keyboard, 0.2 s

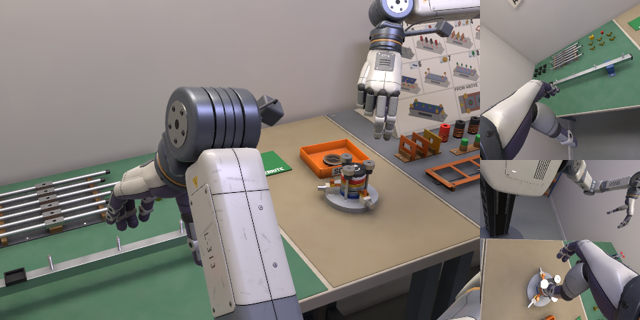R 275 477 955, 0 100 0, -26 0 -97, 60, tips 15 9 124, 24 84 125, 6 84 125, -10 40 65, -22 40 59. L -91 424 544, 0 100 0, 72 0 -70, 96, tips 15 12 123, 21 -106 124, 4 -106 125, -13 -107 122, -28 -104 102. Base. Camera 665, 0 50 86, 100 1 0

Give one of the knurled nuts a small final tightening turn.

R> d2 r10 s2 thumb 0 0 1 little 1 -1 1
